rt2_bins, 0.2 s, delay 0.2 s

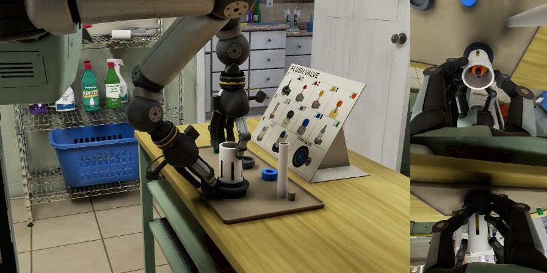R 409 17 56, 59 26 -76, -40 92 0, 31, tips 0 -18 144, 23 23 147, 0 31 149, -23 18 146. L 472 39 122, 0 0 -100, 34 -94 0, 54, tips 0 35 145, 23 -27 146, 0 -36 147, -23 -27 146. Base. Camera 270 -998 469, 13 95 -29, 99 -13 -1

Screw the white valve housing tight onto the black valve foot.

0 123 125 135 127 129 128 161 128 121 128 128 132 128 128 132 127 128 135 128 129 129 135 128 128 127 120 128 135 128 128 120 128 128 123 128 128 118 128 128 128 128
